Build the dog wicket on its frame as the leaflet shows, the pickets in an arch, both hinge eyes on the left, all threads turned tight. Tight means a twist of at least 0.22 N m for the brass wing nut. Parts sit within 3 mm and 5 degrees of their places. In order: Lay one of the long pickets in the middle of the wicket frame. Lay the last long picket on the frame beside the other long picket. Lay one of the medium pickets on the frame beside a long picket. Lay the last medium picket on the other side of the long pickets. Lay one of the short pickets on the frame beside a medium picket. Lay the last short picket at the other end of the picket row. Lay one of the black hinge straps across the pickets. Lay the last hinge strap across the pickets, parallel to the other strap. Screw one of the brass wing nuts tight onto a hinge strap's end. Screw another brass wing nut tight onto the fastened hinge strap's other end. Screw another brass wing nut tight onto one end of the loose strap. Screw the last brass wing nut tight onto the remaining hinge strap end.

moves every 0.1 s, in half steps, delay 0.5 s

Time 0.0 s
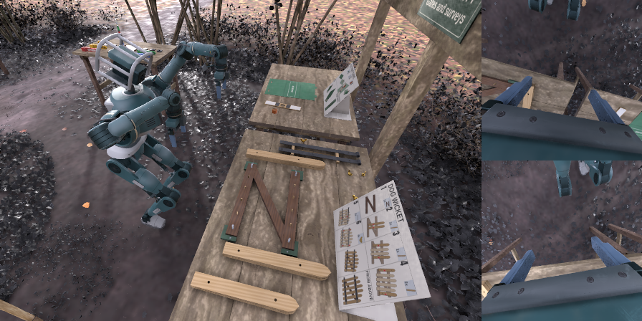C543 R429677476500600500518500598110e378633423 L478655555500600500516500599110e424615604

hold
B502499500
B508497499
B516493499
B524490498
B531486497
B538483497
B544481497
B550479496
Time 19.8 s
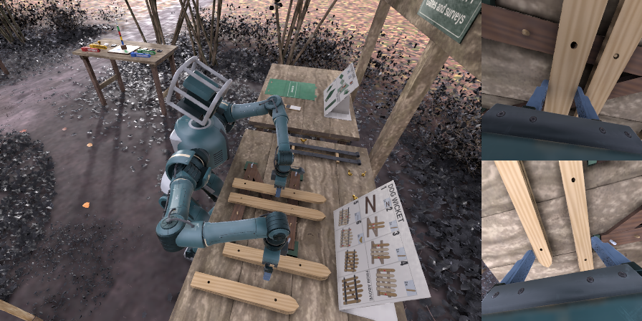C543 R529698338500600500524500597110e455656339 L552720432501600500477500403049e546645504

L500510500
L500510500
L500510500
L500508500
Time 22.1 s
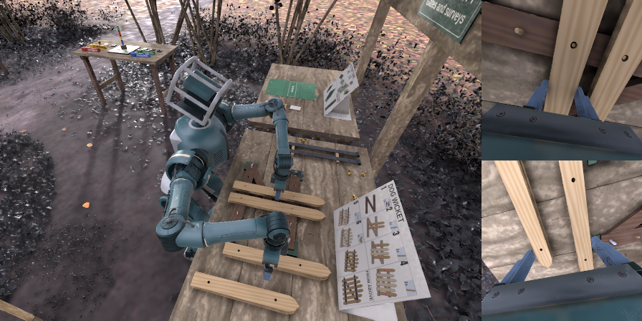C543 R529698338500600500524500597110e455656339 L552725432501600500476501403049e546647503

R503502503500520500460 L500474500
R507506504500546500500 L501444503
R512510508500570500500 L505418516
R513512511500586500500 L509412537
R514512513500594500500e511490504 L518436572
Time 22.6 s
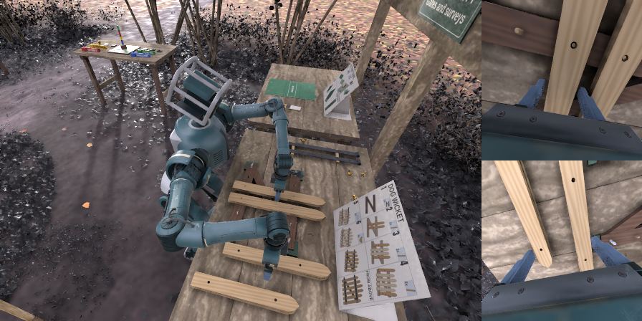C543 R529698338500600500524500597110e455656339 L552725432501600500476501403064e546647503

R516512514500598500500 L524470603500500500500
R517512512500600500500 L529490620
R517514512500600500500 L531492620
R515512511500600500500e513492505 L530492618e488498610
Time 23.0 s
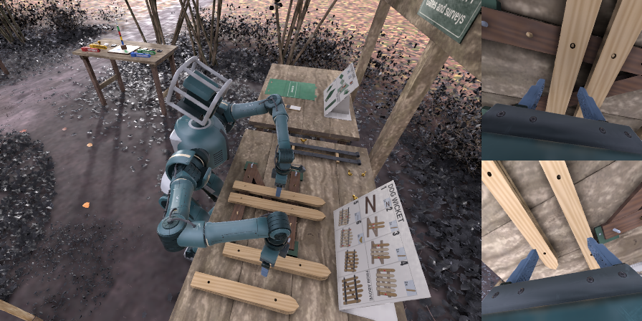C543 R531700339500600500553500585090e457656339 L552715433501600500476500403064e545643506

R515512511500600500500e511490504 L530492618e478502607
R515512511498600499500e513490505 L529492620e473510605
R515514511498600499500e513494505 L531494620e470518602
R517512512501598498500e515504501 L530492618e463520595
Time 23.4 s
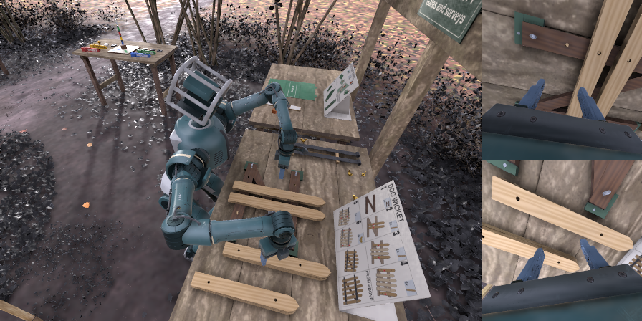C543 R534703341500600500596500529070e460654339 L557706453501600500476500403064e546638526

R515514511501598498500e515508501 L529492620e459524590
R515514511500600500500 L529492620e455526582
R514512513500600500500 L531492620
R515516511500596500500 L531492618
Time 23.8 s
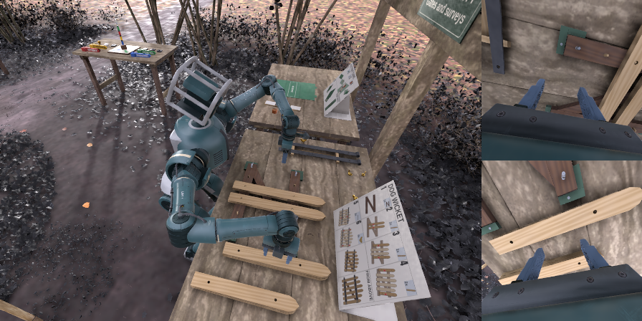C543 R537705344500600500590500457070e463653340 L563704479501600500476500403064e542639550

R514522509500586500500 L530492618
R509536505500554500500 L530492618
R503542503500522500500 L530492618e461524540
R500530500 L528492615e466522533
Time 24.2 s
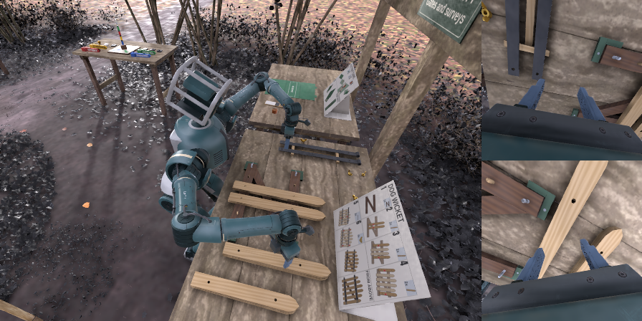C543 R541708346500600500537500407070e466653341 L570702505500600500476500403064e533644570

R500510500 L526492608e473518524
L523494588
L515496560502500501500
L509498530
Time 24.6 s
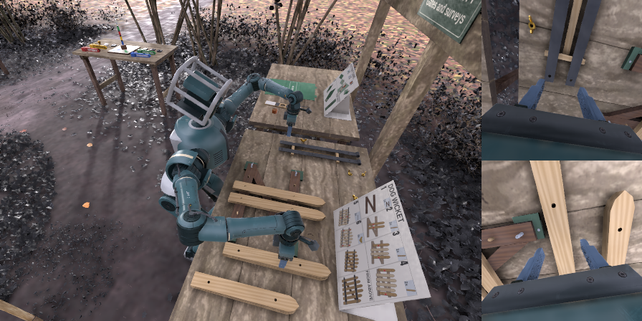C543 R543713348500600500480500402070e469654342 L576701531500600499476499403064e523652584

hold
L500498500500500500500
hold
R500502500
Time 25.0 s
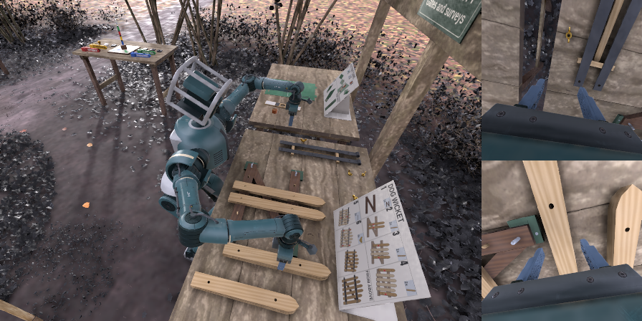C543 R543717349500600500477500403070e469655341 L581699553500600499476499403064e517656589

R501514503500502500500
R501528504
R501536504
R500536500
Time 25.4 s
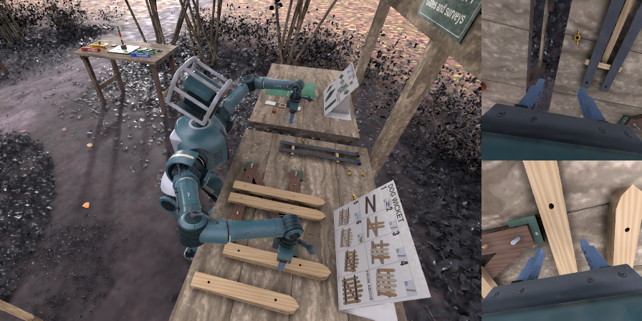C543 R543717349500600500478500403070e469655341 L582699557500600500476500403064e516656590

R500530500
R500522500
hold
hold
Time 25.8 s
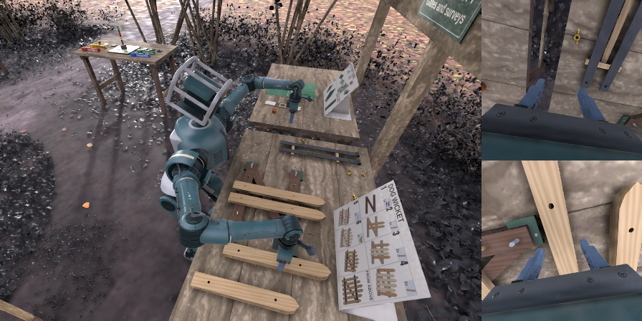C543 R543720349500600500477500403070e470656341 L582699557500600500476500403064e516656590

R500500500
R500500500501502498460
R500500500500502500460
R500500500500500500460
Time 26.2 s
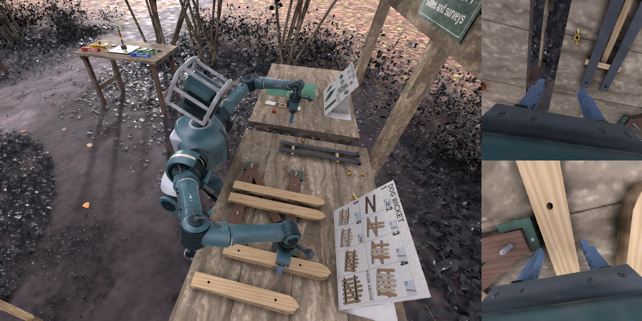C543 R543726349500600500477500403070e471658341 L582699557500600500476500403064e516656590

R500500500500498500460
R500500500500500500460
R500500500500500500490
R500500500500500500490
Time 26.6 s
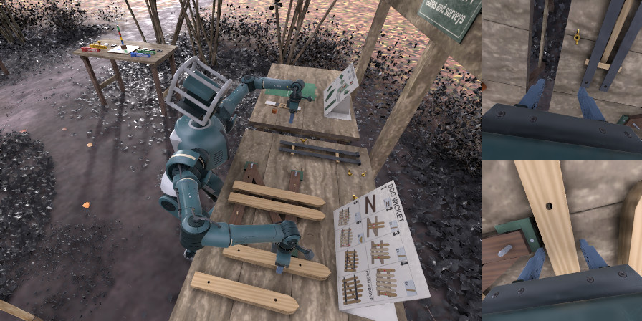C543 R543727349500600501476501403063e470658341 L582699557500600500476500403064e516656590

R500500500500500500490
hold
hold
hold
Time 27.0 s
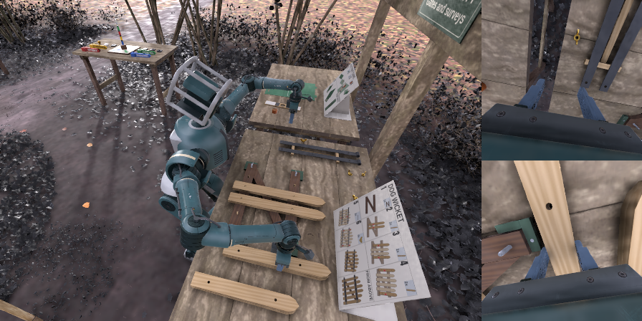C543 R544727349500600500476500403049e470658341 L582699557500600500476500403064e516656590

hold
R500476500
R501450504
R502428524
R505424548
R510450577
R513482604e535470520
R512500614
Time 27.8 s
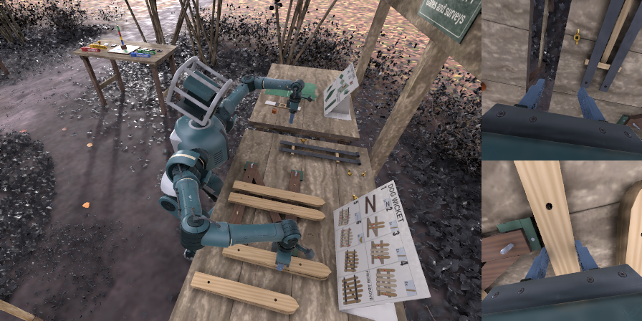C543 R544724349500600500476500403049e470657341 L583699557500600500476500403064e516656590

R513500616500500500500
R511500616
R513500616
R513500616e560476546
